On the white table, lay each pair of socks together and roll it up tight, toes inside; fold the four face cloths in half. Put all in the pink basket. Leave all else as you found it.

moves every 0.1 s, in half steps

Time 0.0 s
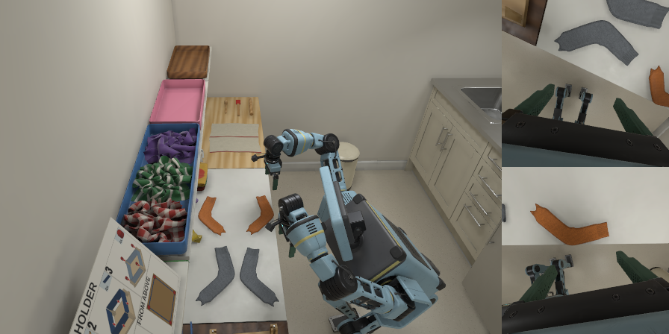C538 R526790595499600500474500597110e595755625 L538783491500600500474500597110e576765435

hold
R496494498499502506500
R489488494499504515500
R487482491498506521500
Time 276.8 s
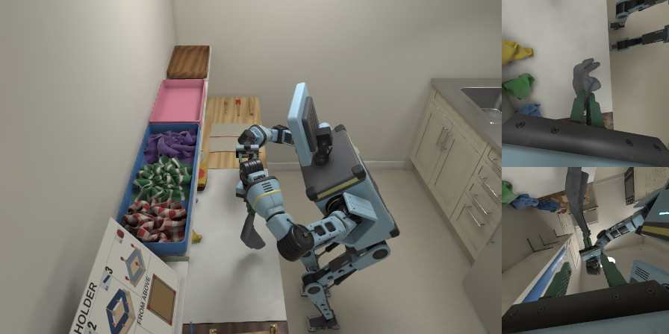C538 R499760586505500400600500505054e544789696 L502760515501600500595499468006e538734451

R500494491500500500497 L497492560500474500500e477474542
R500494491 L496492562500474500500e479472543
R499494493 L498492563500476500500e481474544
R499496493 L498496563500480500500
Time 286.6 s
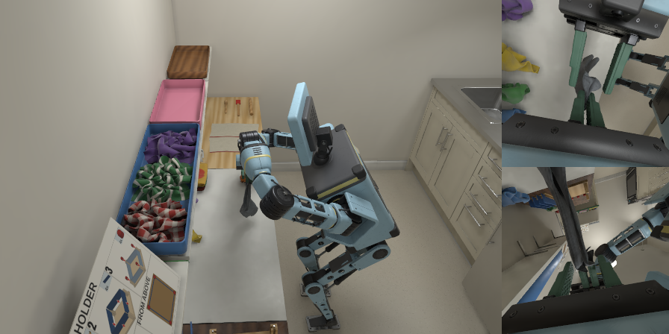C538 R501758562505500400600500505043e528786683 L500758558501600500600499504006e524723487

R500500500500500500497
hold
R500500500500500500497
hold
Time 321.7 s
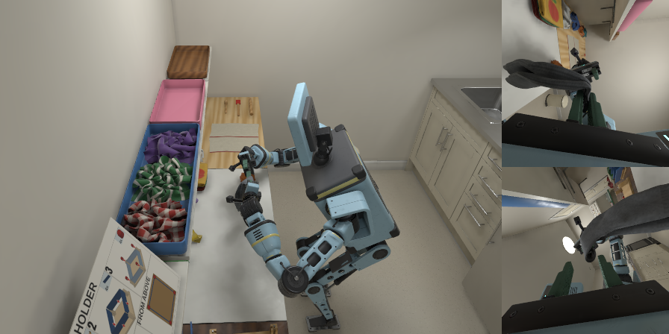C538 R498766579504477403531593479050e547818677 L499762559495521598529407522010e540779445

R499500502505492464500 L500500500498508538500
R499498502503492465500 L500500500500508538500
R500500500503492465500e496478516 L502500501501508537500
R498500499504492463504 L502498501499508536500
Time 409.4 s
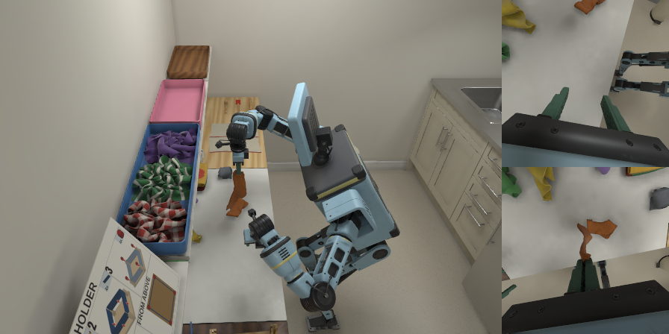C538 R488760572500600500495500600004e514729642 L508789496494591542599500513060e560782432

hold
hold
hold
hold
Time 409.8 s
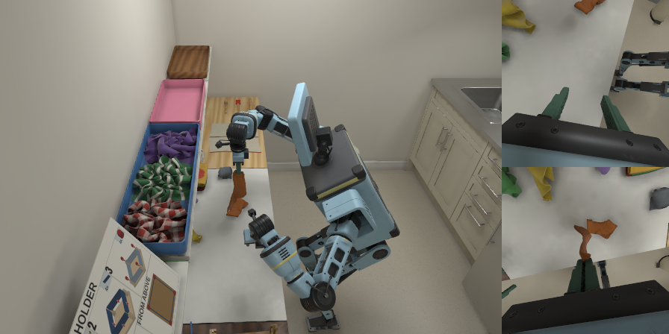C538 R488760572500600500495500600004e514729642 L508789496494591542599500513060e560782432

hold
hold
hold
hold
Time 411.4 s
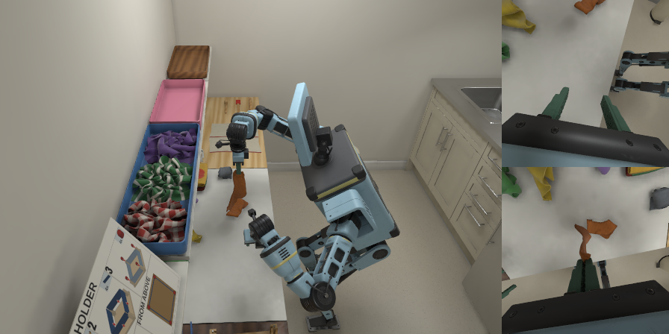C538 R488760572500600500495500600004e514729642 L508789496494591542599500513060e560782432

hold
hold
R503502506500498500500
R507506513500496500500
R507510520500492500500
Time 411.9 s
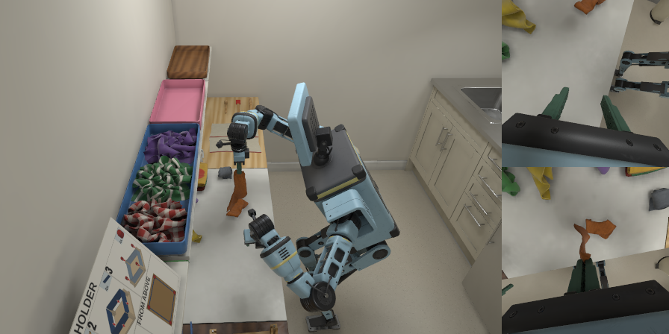C538 R489761574500600500493500600004e514729643 L508789496494591542599500513060e560782432

R510512524500490500500
R511512526500490500500
R511514526500490500500
R510514524498490499500
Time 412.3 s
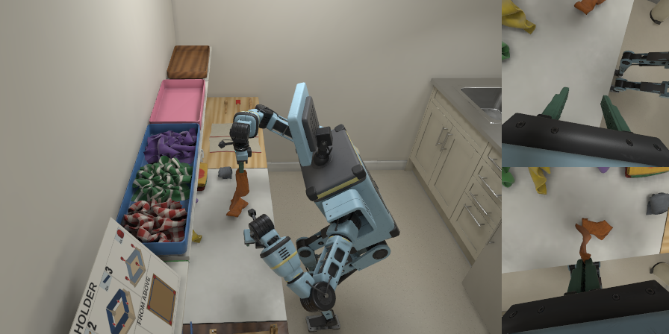C538 R491764580500600500485500599004e514731650 L508789496494591542599500513060e560782432

R508516523498490499500e506506531
R505518521498494499500
R501522519497498501500
R499524515496500500500
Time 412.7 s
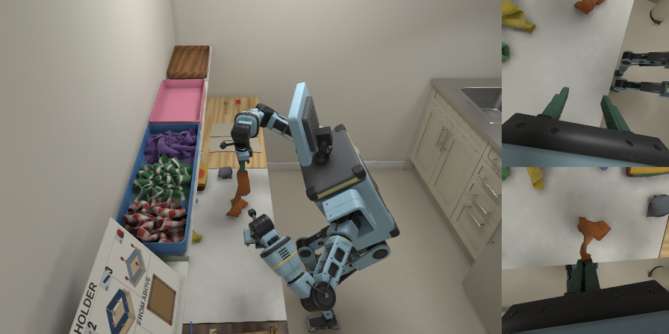C538 R492768584500600498481502598004e515734656 L508789496494591542599500513060e560782432

R499526515496500500500
R498526517496500500500
R498524517496500500500
R497522519495500497500
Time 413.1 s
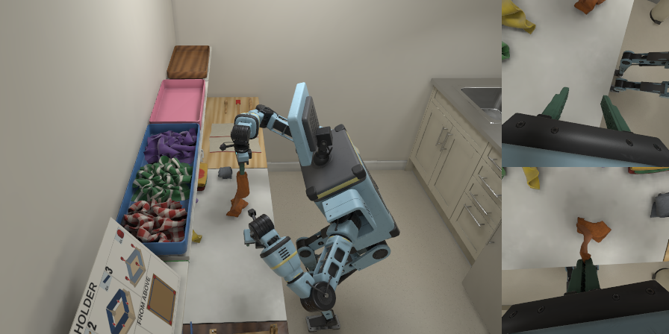C538 R491773588501600495481505598004e515738661 L508789496494591542599500513060e560782432

R496522520495500497500
R495520522496500500500
R495518522496500500500
R498518521494500499500
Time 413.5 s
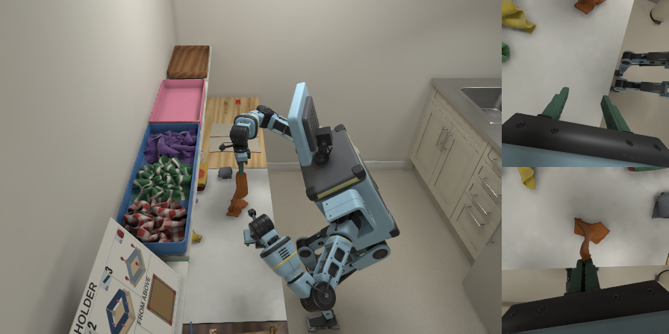C538 R490778592502600491481509598004e517742667 L508789496494591542599500513060e560782432

R497520523
R497518523496500500500
R496518520494500499500
R497514519
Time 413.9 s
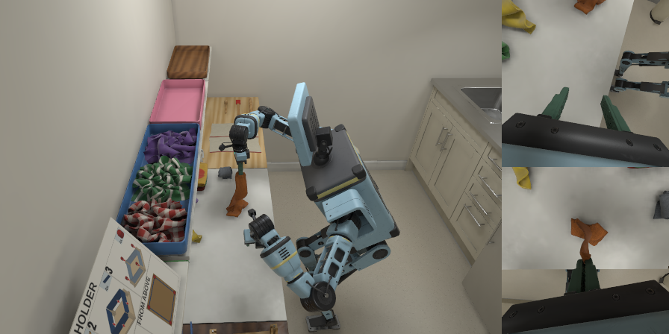C538 R489782597502599487481513597003e519746673 L508789496494591542599500513060e560782432

R498510512
R499506506
hold
hold
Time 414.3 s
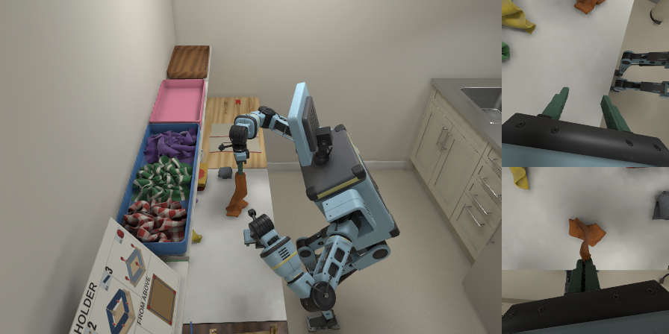C538 R489783598502599487481513597003e520747674 L508789496494591542599500513060e560782432

hold
hold
hold
hold
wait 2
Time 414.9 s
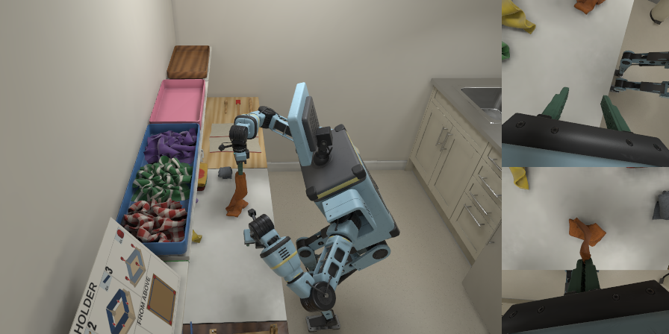C538 R489783598502599487481513597003e520747674 L508789496494591542599500513060e560782432

hold
hold
hold
R499504506497500501500
R497506514496500500500
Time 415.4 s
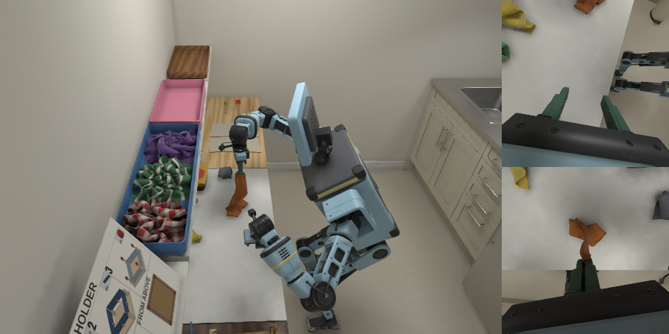C538 R489783599502599486481514597003e520748675 L508789496494591542599500513060e560782432

R497510523
R497512528496500498500
R497514528496502500500
R494514528496502500500e520504527
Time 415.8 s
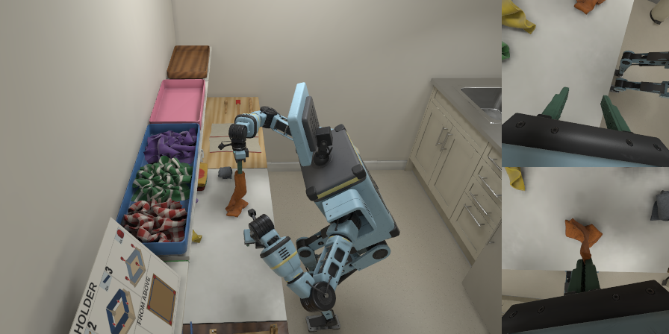C538 R488786604503599483482517597003e523750680 L508789496494591542599500513060e560782432

R494514528496500500500e517504523
R497512528495500497500
R497514528495500497500
R495518527496500500500
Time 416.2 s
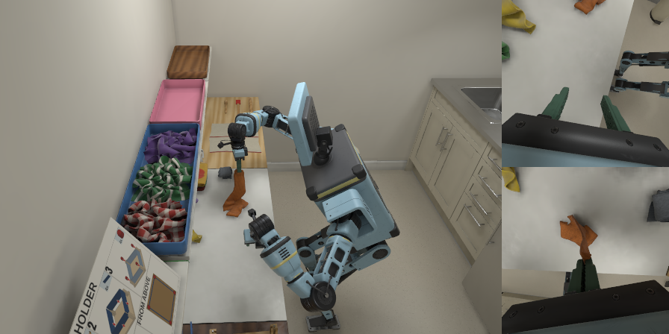C538 R487789610504598479482521596003e527752685 L508789496494591542599500513060e560782432

R495518527497500501500
R496520525497500501500
R497520523496500500500
R497522523
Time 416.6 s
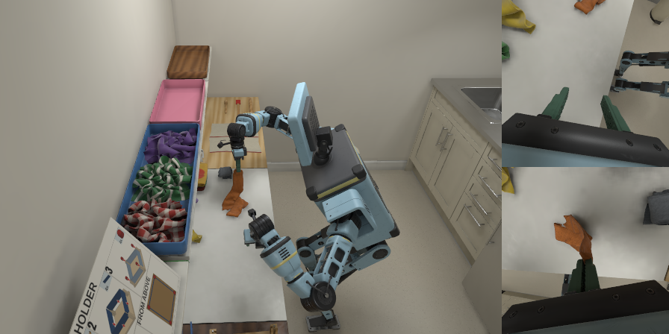C538 R486793616504597477482524596003e530756689 L508789496494591542599500513060e560782432

R495522522496500498500
R495522522496500498500
R497524523496500500500
R497522523
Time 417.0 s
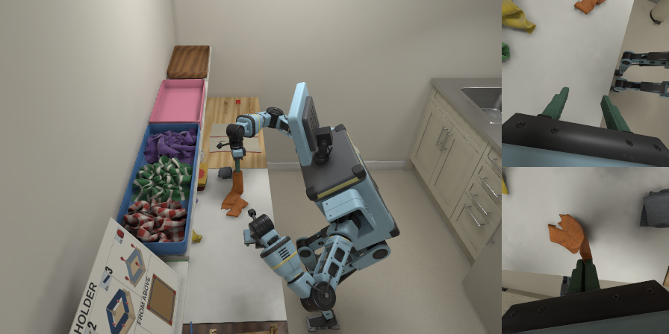C538 R485798621505596474482526595003e533759692 L508789496494591542599500513060e560782432

R497524523496500500500
R496524520
R497526519496500498500
R497526519496500500500
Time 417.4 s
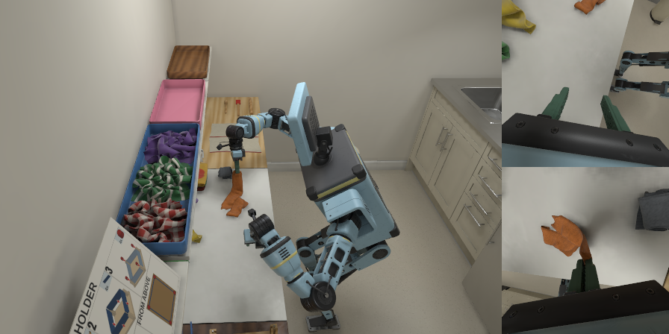C538 R484803625506596471482529594003e536761695 L508789496494591542599500513060e560782432

R497526519496502500500
R498526517496500500500
R496528516
R496528516496500498500
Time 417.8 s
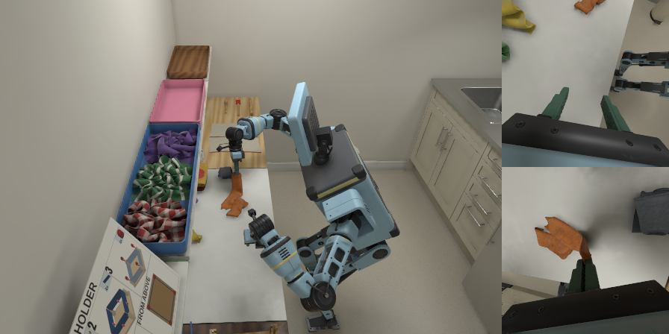C538 R483808629506595469482532593003e539764697 L508789496494591542599500513060e560782432

R498526517
R498526517496500500500
R496528516
R496530516e510500507
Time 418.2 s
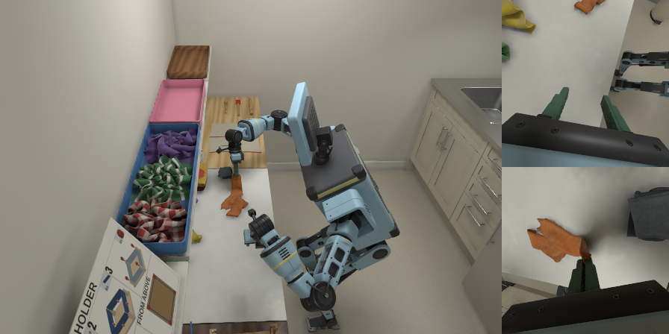C538 R483815633507594466482535592003e541767699 L508789496494591542599500513060e560782432

R497530514e508500506
R498528512
R499522511
R501516507
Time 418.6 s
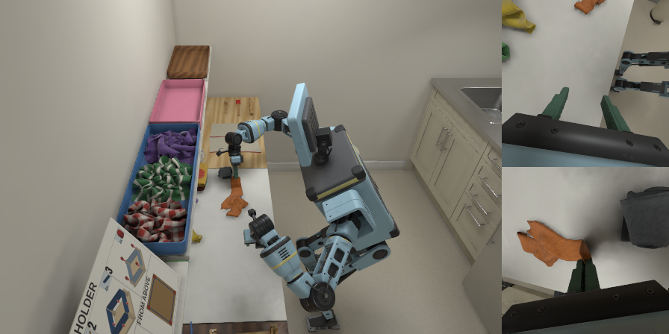C538 R482821635506594466482535592003e542767699 L508789496494591542599500513060e560782432

R501510503
hold
hold
hold
R500498500500500500512
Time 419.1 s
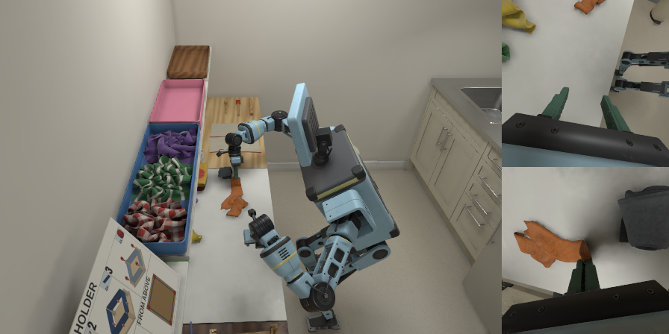C538 R482822636506594466482535592003e542768700 L508789496494591542599500513060e560782432

hold
R500500500
hold
R500500500500502500515
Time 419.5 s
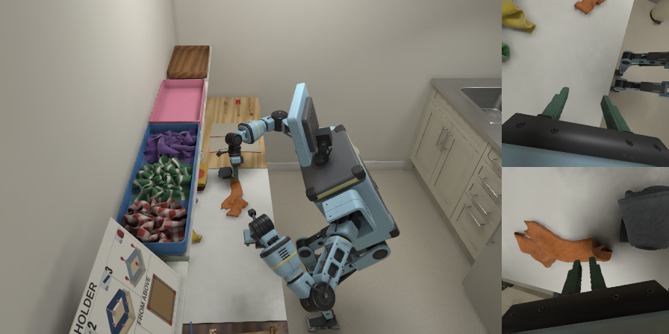C538 R482822636506594466482535592015e542768700 L508789496494591542599500513060e560782432

R500500500
R500500500500500500500
hold
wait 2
R500488500504502500500
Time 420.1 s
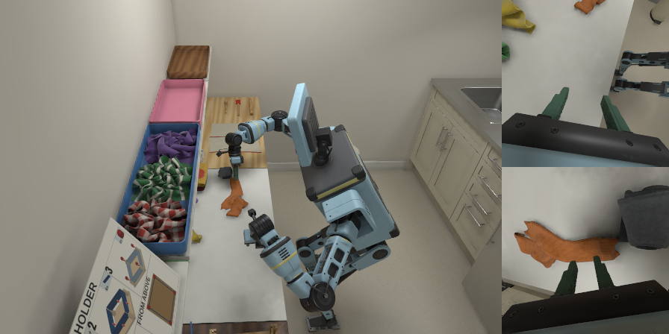C538 R482822636506594466483535592030e542768700 L508789496494591542599500513060e560782432

R498474499508504502505
R496464495512508502500
R492462489515510501500
R491466479513514500500
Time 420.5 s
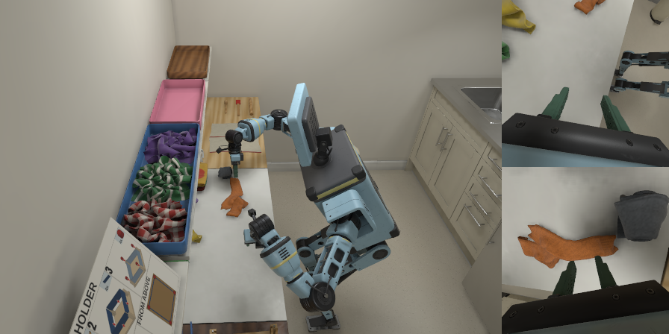C538 R481815635503596474488526596035e540765698 L508789496494591542599500513060e560782432

R488476471513520500500
R487486461513524498500
R484490453513526498500
R484494450513526498500
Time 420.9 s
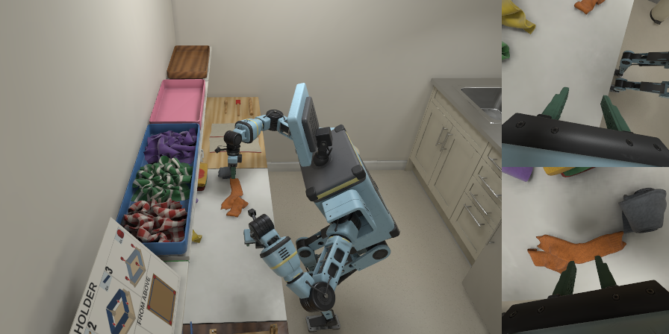C538 R478811627500599483505517598035e532762692 L508789496494591542599500513060e560782432

R485494451512524499500
R485498451512524499500e460482456
R485502451512526499500e461486454
R486506450508524498500e464492453
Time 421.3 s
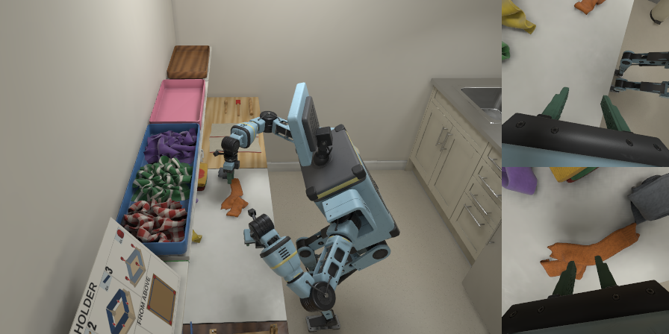C538 R475811616498600492524508597035e523760682 L508789496494591542599500513060e560782432

R490514451506522497500e467502455
R489518453505520498500e468504453
R489524453505520498500
R489522453505520498500
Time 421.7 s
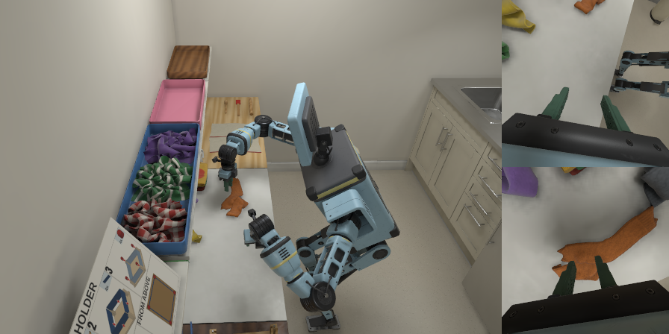C538 R473814605499600497539503592035e517760672 L508789496494591542599500513060e560782432

R490522456505520498500
R492518464503516499500
R494514474501510498500
R498506487
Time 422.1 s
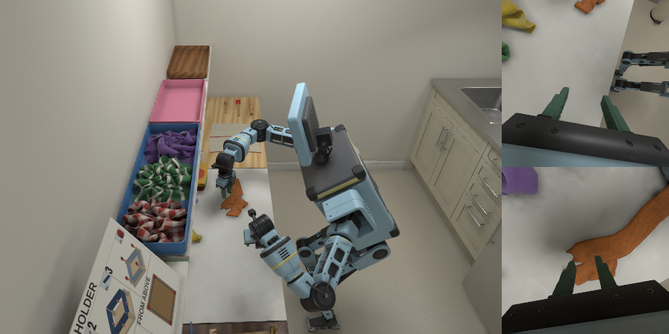C538 R471818598500600500550500587035e512762664 L508789496494591542599500513060e560782432

R500502496500502500500
hold
hold
R498506499
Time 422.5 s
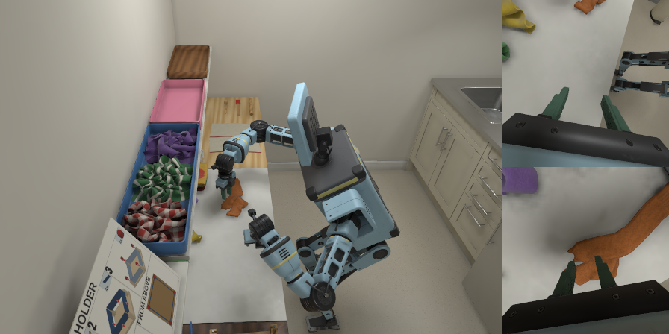C538 R471819597500600500550500586035e512762663 L508789496494591542599500513060e560782432

R498514499
R499522497500498500500
R498526495
R498528495502498501500
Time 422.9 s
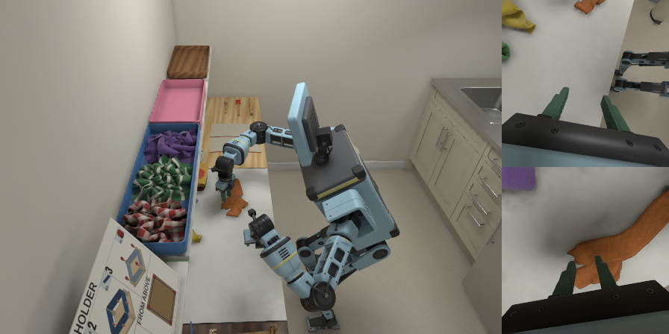C538 R471823596500600500550500587035e512765662 L508789496494591542599500513060e560782432

R498528495
R497522496500498500500
R498516499
hold
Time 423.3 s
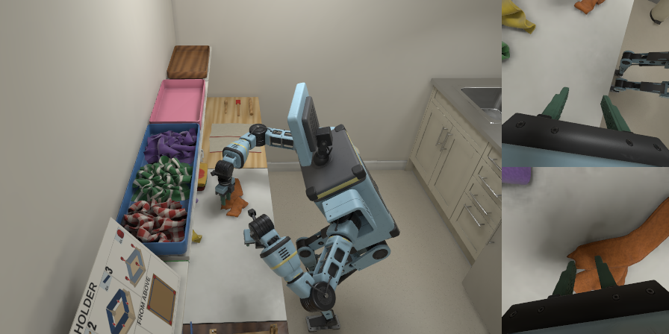C538 R470828595500600500549500587035e512767661 L508789496494591542599500513060e560782432

R500502500
Re500492500
hold
hold
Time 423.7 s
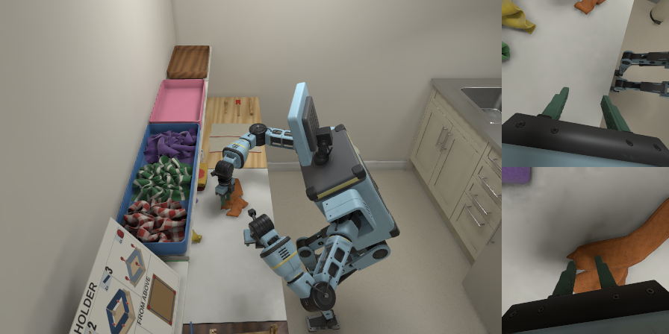C538 R470828595500600500549500587035e512766661 L508789496494591542599500513060e560782432

hold
R500506500
R500510500
R500512500
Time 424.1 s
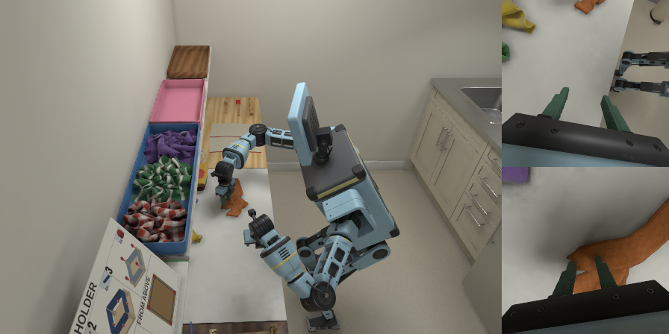C538 R470829595500600500549500587035e512767661 L508789496494591542599500513060e560782432

R500510500
R500510500
R500512500
R500512500
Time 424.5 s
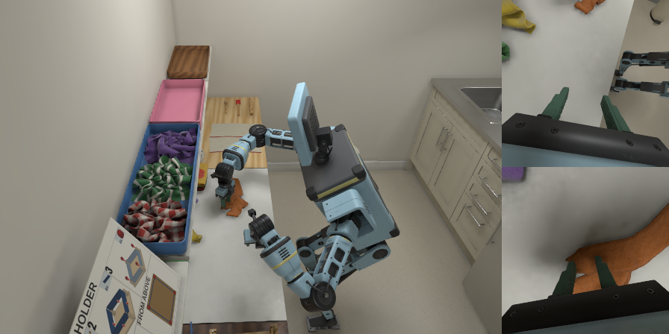C538 R470831595500600500549500587035e512768661 L508789496494591542599500513060e560782432

R500512500
R500512500
R500512500
R500512500
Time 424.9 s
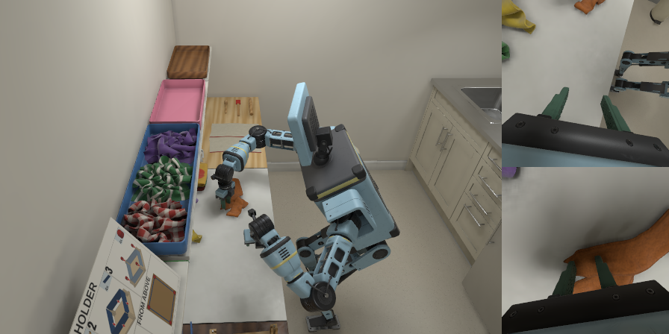C538 R470834595500600500549500587036e512769661 L508789496494591542599500513060e560782432

R500500500
hold
hold
hold
hold
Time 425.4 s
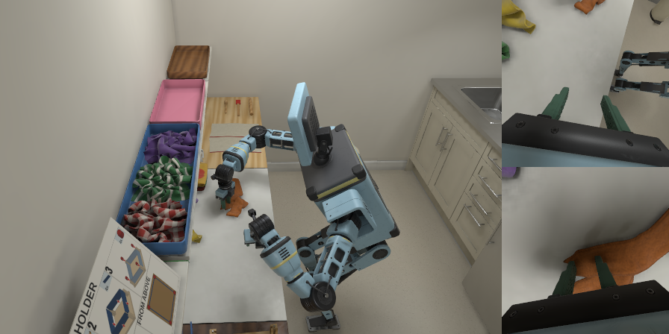C538 R470834595500600500549500587035e512770661 L508789496494591542599500513060e560782432

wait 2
R500502500
R500504500
hold
R500506500500500500497
hold
R500504500500500500497
R500506500
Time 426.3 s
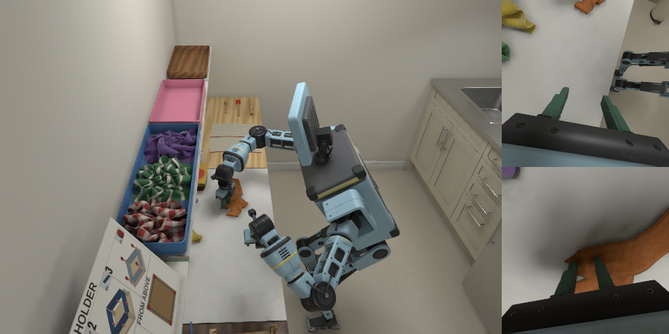C538 R470834596500600500549500587031e512770661 L508789496494591542599500513060e560782432

R501506498500500500497
hold
R500506500500500500496
hold
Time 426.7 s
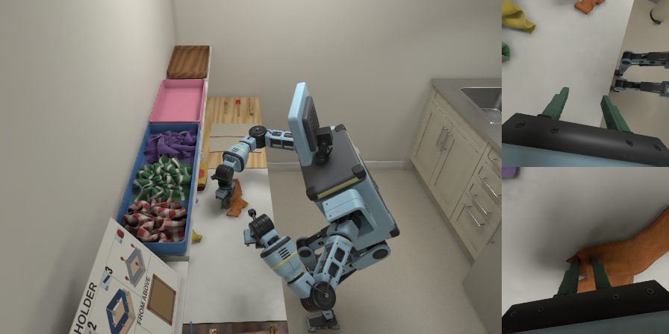C538 R470834595500600500549500587025e512770661 L508789496494591542599500513060e560782432

R500506500498500499497
hold
R500506500500500500497
hold
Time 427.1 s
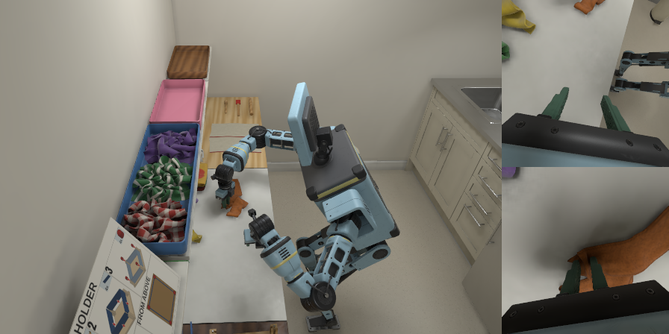C538 R470834595500600500549500587019e512770661 L508789496494591542599500513060e560782432

R500506500500500500497
hold
R500506500500500500497
hold
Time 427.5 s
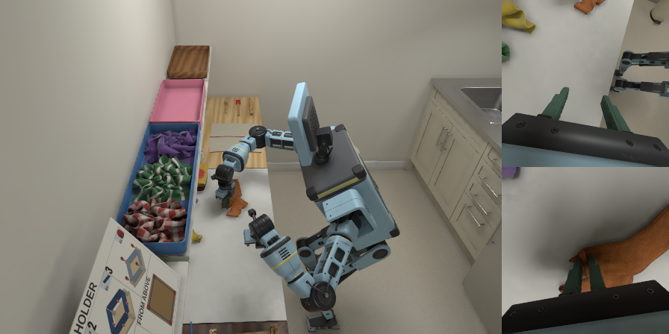C538 R470834595500600500549500587014e512770661 L508789496494591542599500513060e560782432

R500506500500500500497
hold
R500506500500500500497
hold
